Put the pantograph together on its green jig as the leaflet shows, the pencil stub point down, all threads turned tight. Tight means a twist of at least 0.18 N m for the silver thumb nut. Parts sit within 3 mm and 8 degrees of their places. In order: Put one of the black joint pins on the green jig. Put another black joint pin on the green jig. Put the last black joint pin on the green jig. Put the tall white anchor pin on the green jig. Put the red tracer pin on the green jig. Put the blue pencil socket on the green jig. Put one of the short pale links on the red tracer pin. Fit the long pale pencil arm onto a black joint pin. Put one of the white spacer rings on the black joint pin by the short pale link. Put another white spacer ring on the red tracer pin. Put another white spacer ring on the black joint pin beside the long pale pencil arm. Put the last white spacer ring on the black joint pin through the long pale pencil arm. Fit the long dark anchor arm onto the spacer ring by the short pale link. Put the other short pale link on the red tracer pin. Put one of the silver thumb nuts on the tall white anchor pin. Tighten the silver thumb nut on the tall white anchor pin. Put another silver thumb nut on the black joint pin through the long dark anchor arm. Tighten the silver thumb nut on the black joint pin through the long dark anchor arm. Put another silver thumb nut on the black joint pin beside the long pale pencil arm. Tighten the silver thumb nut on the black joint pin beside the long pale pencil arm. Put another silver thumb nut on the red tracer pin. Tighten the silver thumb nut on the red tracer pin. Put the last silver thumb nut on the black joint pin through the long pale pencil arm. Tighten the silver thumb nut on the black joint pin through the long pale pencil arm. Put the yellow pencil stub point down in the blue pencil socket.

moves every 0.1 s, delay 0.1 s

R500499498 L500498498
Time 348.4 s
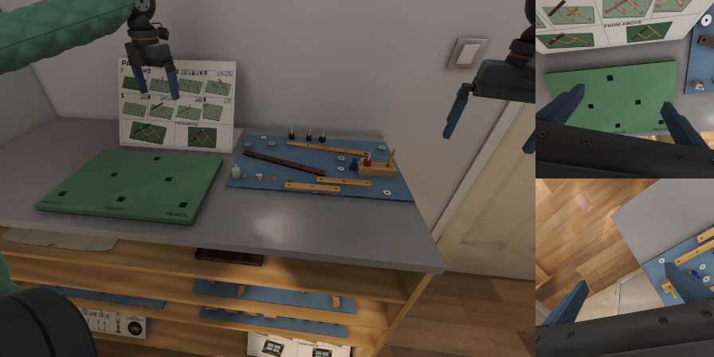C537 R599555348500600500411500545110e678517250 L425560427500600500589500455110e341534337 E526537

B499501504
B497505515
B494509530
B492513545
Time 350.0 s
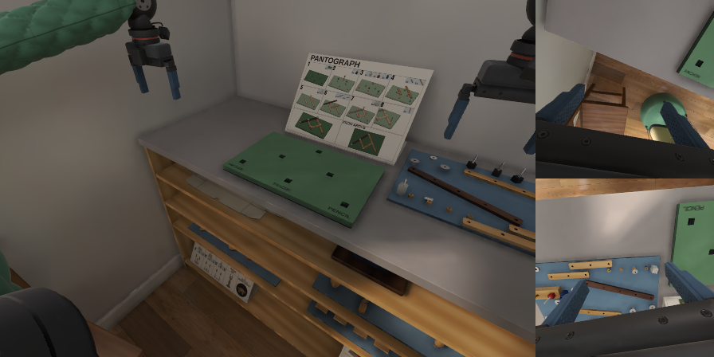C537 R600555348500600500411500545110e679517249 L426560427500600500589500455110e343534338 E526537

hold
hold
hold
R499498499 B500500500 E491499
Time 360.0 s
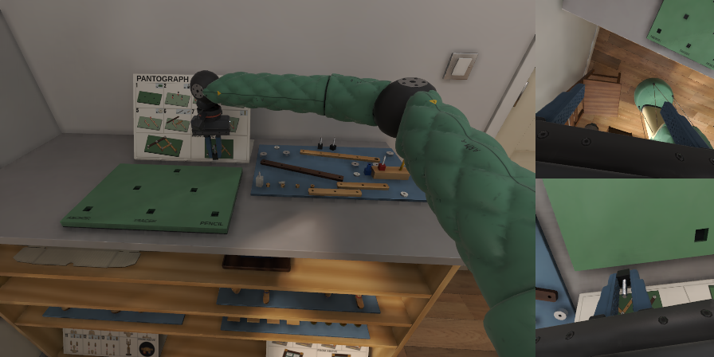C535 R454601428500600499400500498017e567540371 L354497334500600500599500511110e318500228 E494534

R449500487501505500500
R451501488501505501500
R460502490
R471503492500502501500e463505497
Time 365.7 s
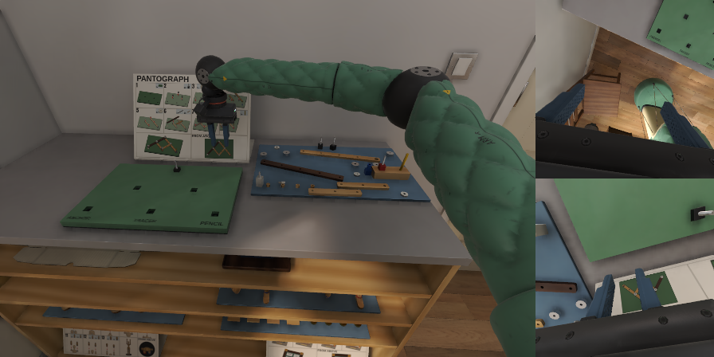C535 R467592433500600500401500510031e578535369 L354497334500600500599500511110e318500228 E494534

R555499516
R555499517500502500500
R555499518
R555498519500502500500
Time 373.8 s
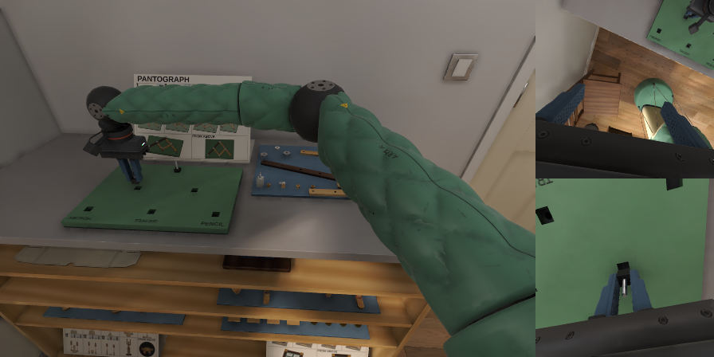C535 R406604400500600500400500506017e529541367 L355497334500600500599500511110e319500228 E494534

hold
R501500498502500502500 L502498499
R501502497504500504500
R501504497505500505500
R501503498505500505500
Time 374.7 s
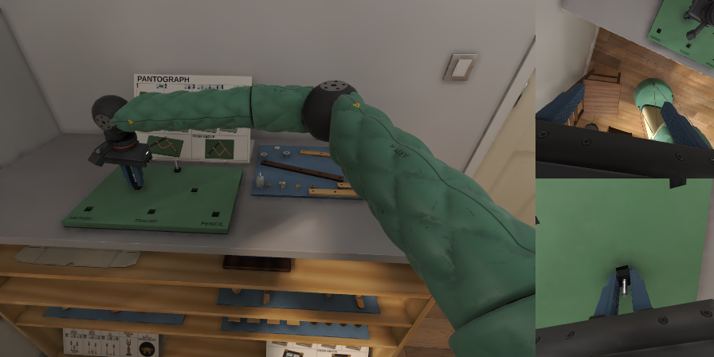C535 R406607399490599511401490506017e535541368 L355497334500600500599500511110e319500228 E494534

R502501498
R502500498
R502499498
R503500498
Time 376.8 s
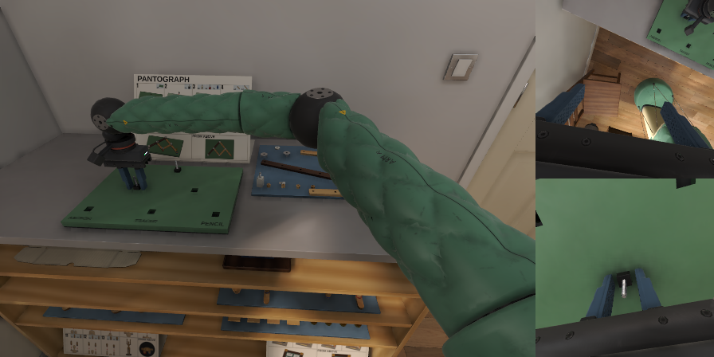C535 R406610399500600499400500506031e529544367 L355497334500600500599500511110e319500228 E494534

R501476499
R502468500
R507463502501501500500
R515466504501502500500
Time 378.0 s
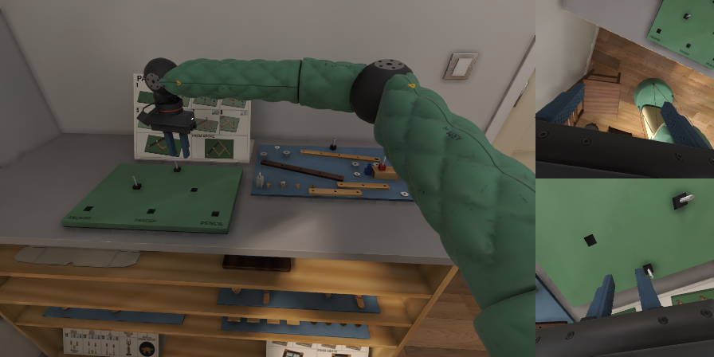C535 R440591413500600500403500523031e558532370 L354497334500600500599500511110e318499228 E494534

R556498523500508500500
R556499522500508500500
R557499522500508500500
R556498522500508500500
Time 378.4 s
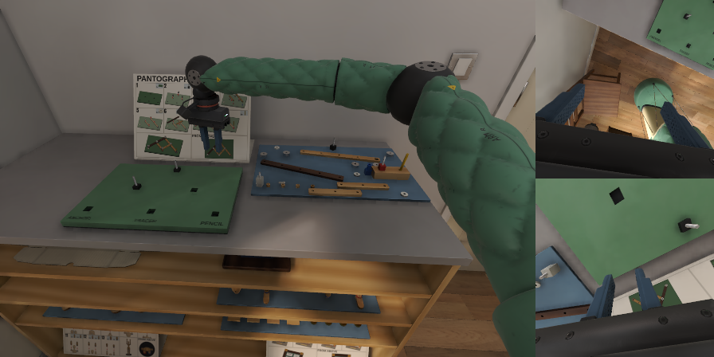C535 R463591422500600500406500534031e576533369 L354497334500600500599500511110e318500228 E494534

R557498522500508500500e533503495
R556498522500508500500e529502495
R555498522500508500500e527505495
R556499522500508500500e527505494
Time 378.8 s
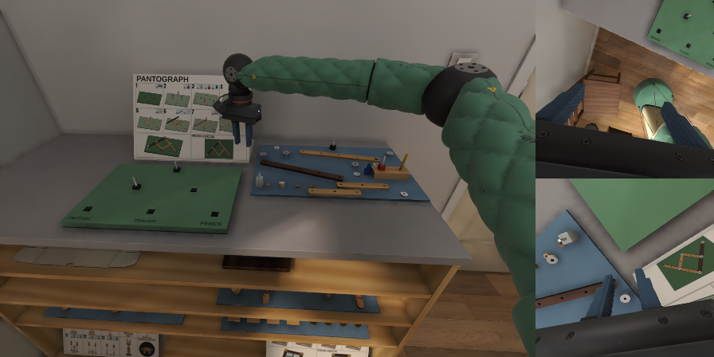C535 R488590433500600500411500546031e597534365 L354497334500600500599500511110e318500228 E494534

R556499522500508500500
R556498522500508500500
R556499522500508500500
R555499521500508499500
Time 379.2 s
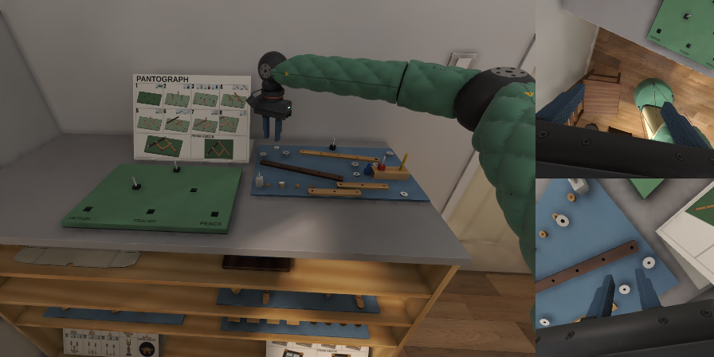C535 R508591441500600500416500555031e607534362 L354497334500600500599500511110e318500228 E494534

R556498522500508499500
R554498521500508500500
R555499521500508500500e514502494
R556499522500508500500
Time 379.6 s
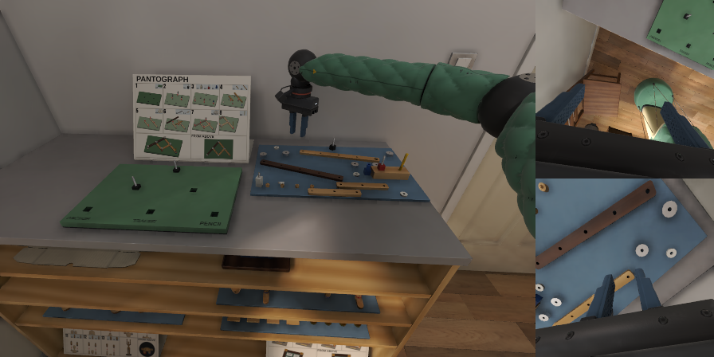C535 R534591452500600500424500565031e619536357 L354497334500600500599500511110e317500228 E494534

R556498522500508500500
R554500521500507500500
R550503520501507500500
R541507516501506500500
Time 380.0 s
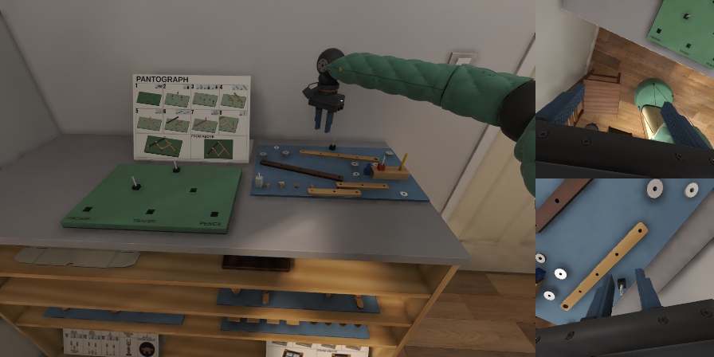C535 R553591460500600499431500572031e624537355 L353497334500600500599500511110e317500228 E494534

R531511511500505499500
R520514507500503499500
R510514503
R505511500
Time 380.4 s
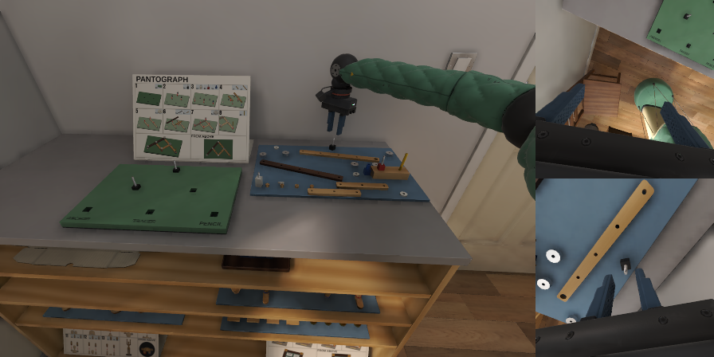C535 R564596464500600499435501576031e627540354 L353497334500600500599500511110e317500228 E494534

R501505499
hold
hold
hold
hold
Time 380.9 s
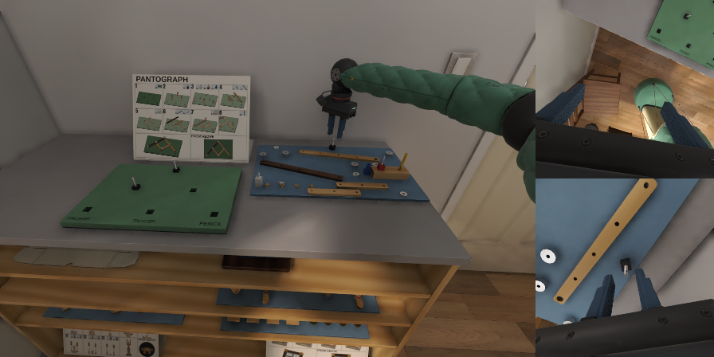C535 R565599464500600500435501576031e627541353 L353497334500600500599500511110e317500228 E494534

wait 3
R500502499
R501506499500501500500
R501513500500502500500
R501518500
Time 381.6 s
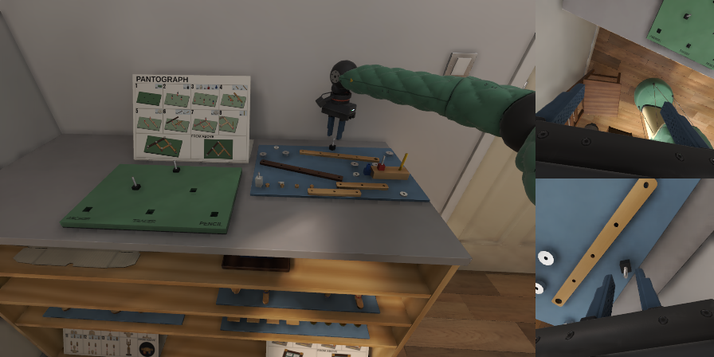C535 R565601465500600500436501577031e627542354 L353497334500600500599500511110e317500228 E494534

R501521500500502501500
R502519499e493511505
R502514499e493506504
R500508499e492504504
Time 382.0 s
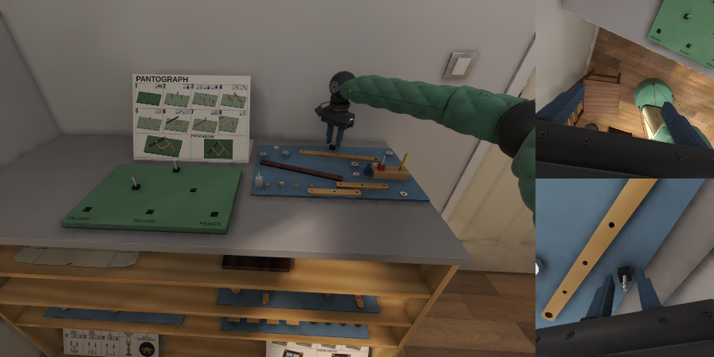C535 R565609465500600499438500578031e627545354 L353497334500600500599500511110e317500228 E494534

Re492504504
R501500499
hold
hold
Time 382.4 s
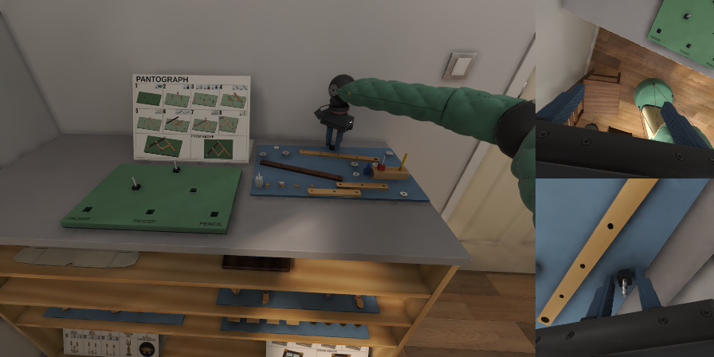C535 R565611465500600500437500578031e627546354 L353497334500600500599500511110e317500228 E494534

R501499499500500500469
hold
hold
hold
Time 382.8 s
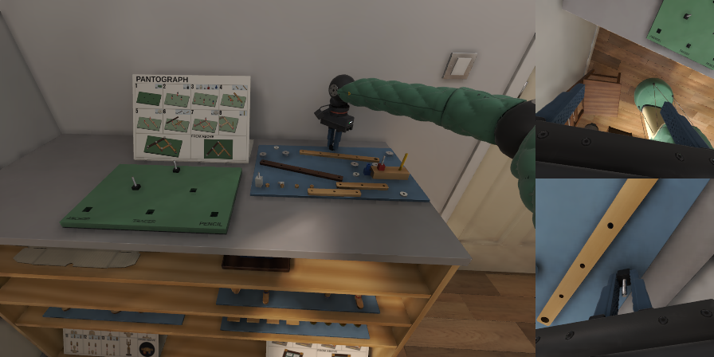C535 R565611465500600499438500578017e627546354 L353497334500600500599500511110e317500228 E494534

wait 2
R501494499
R500489498
R496483496501501500500
R491479493501502500500
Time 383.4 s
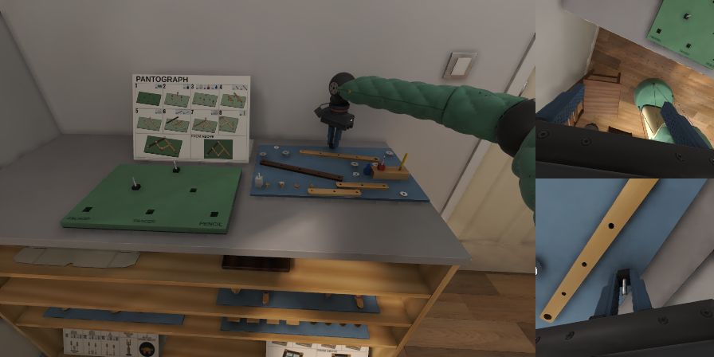C535 R564607464500600500438500578017e627544354 L353497334500600500599500511110e317500227 E494534

R482480487500503500500
R472484481499505500500
R461490476500507500500
R455494473500508500500
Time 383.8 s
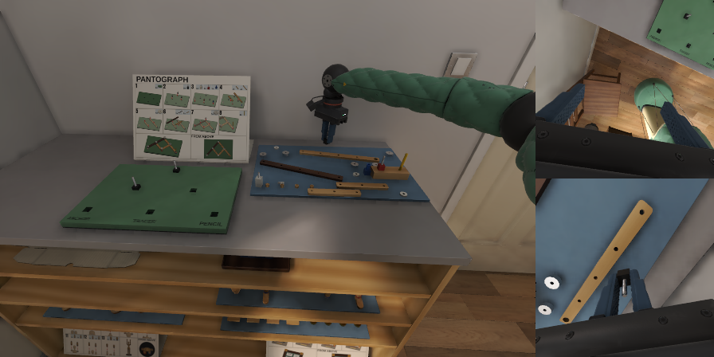C535 R555601459500600500442500582017e627541354 L353497334500600500599500511110e317500228 E494534

R453498471500509500500
R453499470499509501500
R453499470499509501500e481497509
R452499470500509500500
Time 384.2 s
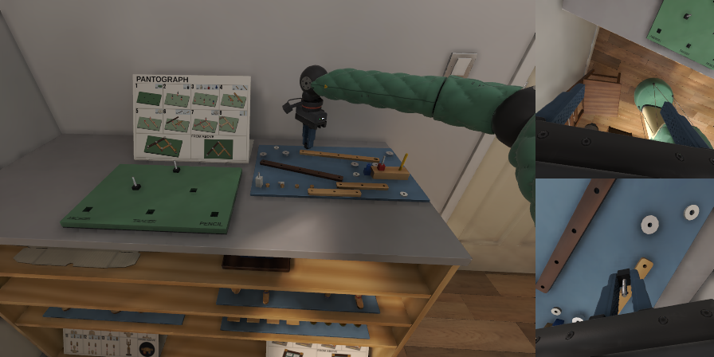C535 R535601447500600500453500588017e624540355 L353497334500600500599500511110e317500228 E494534

R452498470500509500500
R452499470500508500500
R453498470500509501500
R452499469500509501500
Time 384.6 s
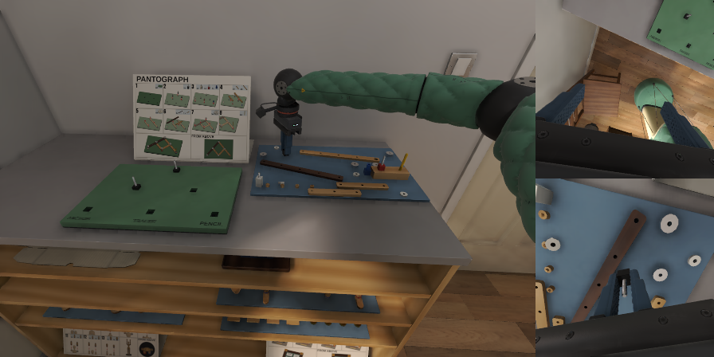C535 R512601434500600500466500594017e615537359 L354497334500600500599500511110e317500228 E494534

R453498470500509500500e471499511
R452499470500509500500e466496512
R453498471500508500500
R452498470500508501500
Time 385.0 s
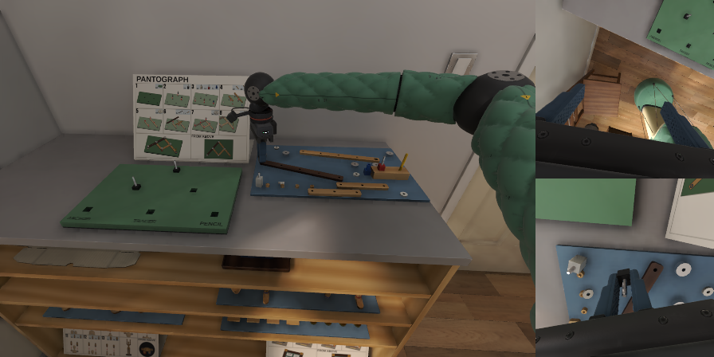C535 R494601423501600500477500597017e607536362 L354497334500600500599500511110e317500228 E494534

R453498470500509501500
R452499469500509501500
R453499470500509500500
R452499469500509500500e455498509
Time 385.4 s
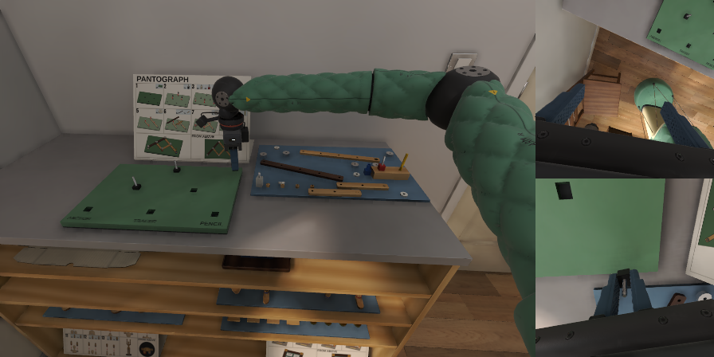C535 R474601412500600500490500599017e595534366 L354497334500600500599500511110e318500228 E494534

R454499471500508500500e457497507
R456500472500508501500
R463503476500507501500
R473504483500505501500
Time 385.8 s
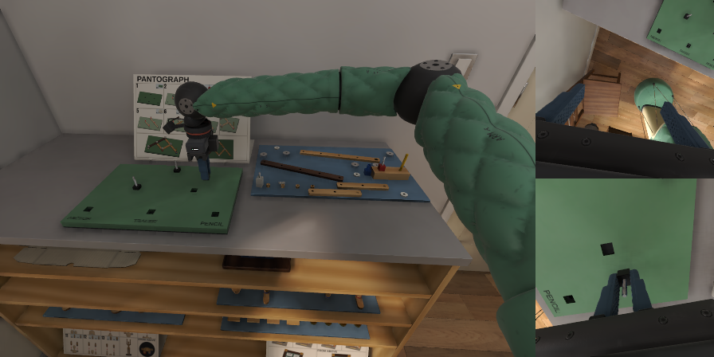C535 R455602400500600500502500600017e579532369 L354497334500600500599500511110e318500228 E494534

R484504489500503500500
R493504494
R498502497
hold
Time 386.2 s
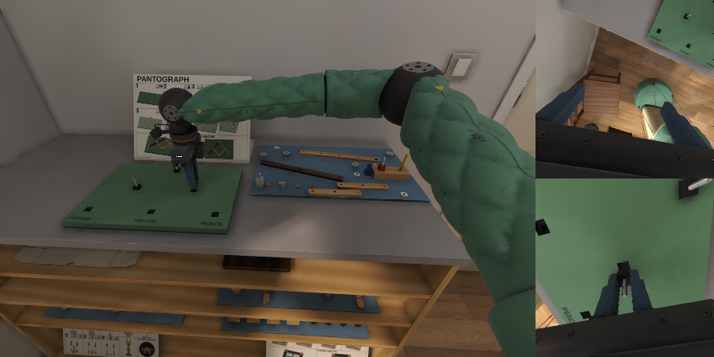C535 R449604396500600500506500600017e572533369 L354497334500600500599500511110e318500228 E494534

hold
hold
R501499499501501499500
R500501500503501497500
R500503500504500496500
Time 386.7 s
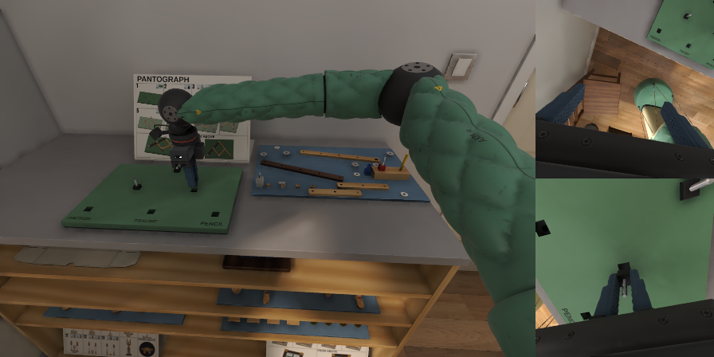C535 R449604396501600500506500600017e572533370 L354497334500600500599500511110e318500228 E494534

R500504500505500495500
R500503499505500495500
R500503498505500495500
R501503499504500496500
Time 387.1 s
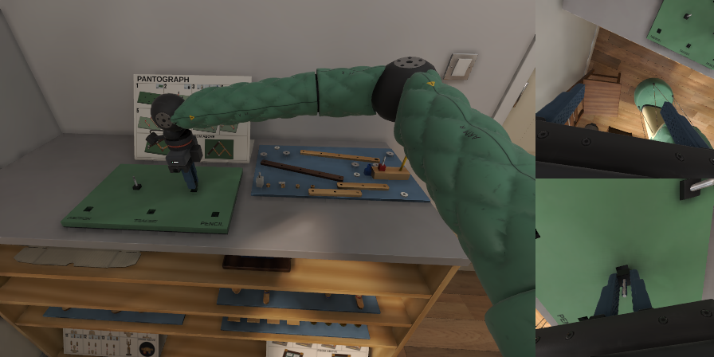C535 R448607396508599507506492600017e566530369 L354497334500600500599500511110e318500228 E494534

R501503499502500497500
R501503499
R500502498
R500500498
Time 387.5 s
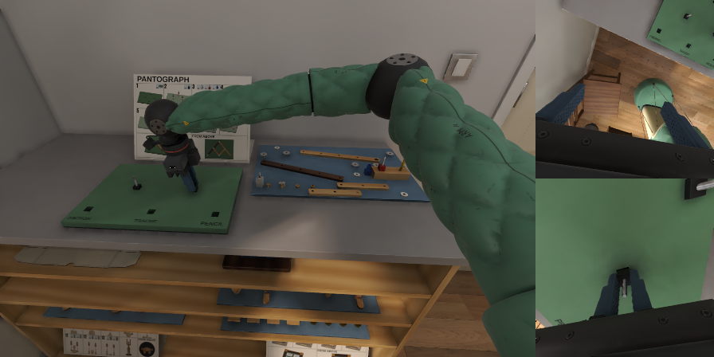C535 R448608396512599510506489599017e565530369 L354497335500600500599500511110e318500228 E494534

R499500497
R499500498500500501500
R500500498499500502500
R501500499497500504500
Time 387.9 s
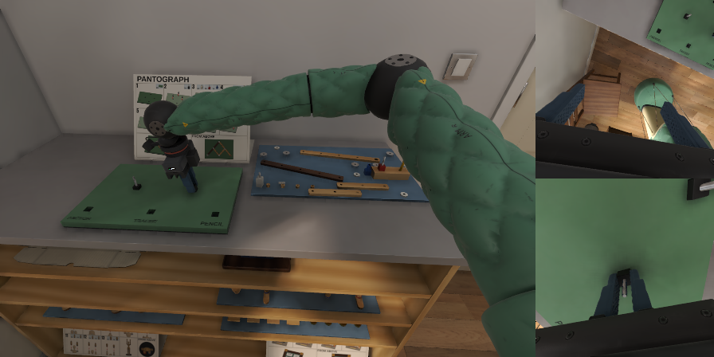C535 R448609396512599510506489599017e565530369 L354497335500600500599500511110e318500228 E494534

R501501499495500506500
R501502499494500507500
R502503500494500507500
R502502500495500506500
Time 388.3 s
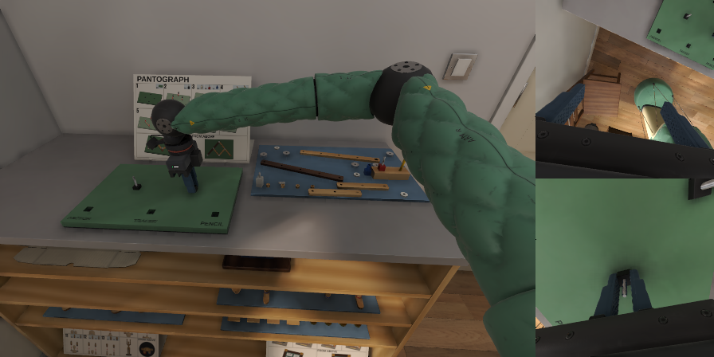C535 R448610396505600504506495600017e568534370 L354497334500600500599500511110e318500228 E494534

hold
R501499499
hold
hold
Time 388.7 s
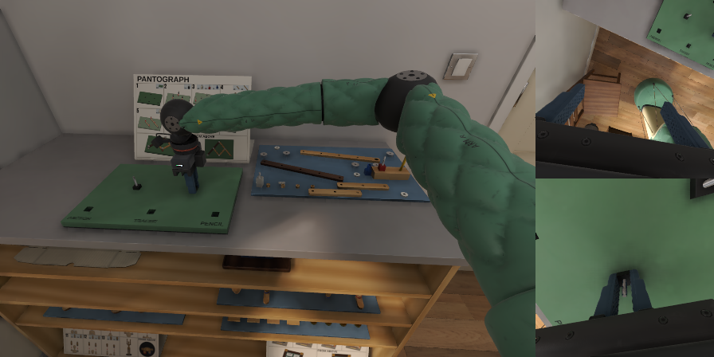C535 R448610396500600500506500600017e571537370 L354497334500600500599500511110e318500228 E494534

R501499499500500500514
hold
hold
hold
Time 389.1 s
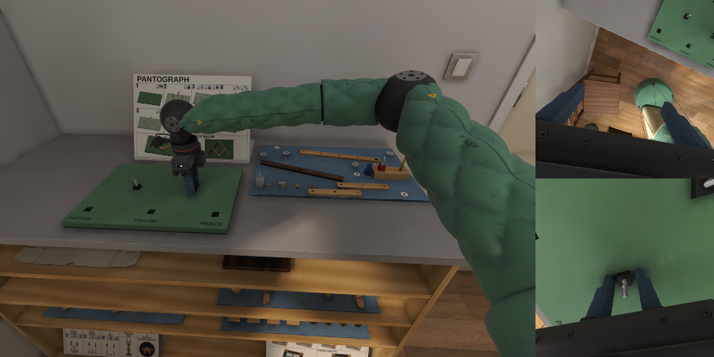C535 R448611396500600500506500600031e571537370 L354497334500600500599500511110e318500228 E494534

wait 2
R501493499
R501487499
R501477499
R502469499e496487498
